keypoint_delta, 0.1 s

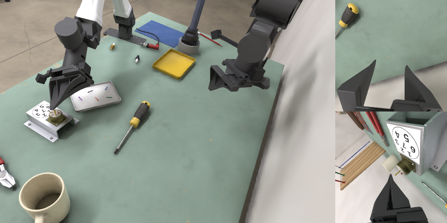R -236 464 425, 7 32 -95, 43 85 32, 0. L 220 388 502, -7 99 -8, 93 10 36, 75. Camera 555, 11 71 69, 99 -15 0

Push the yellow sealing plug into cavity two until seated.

R500505501504483497494487494 L500500500500500500500500501
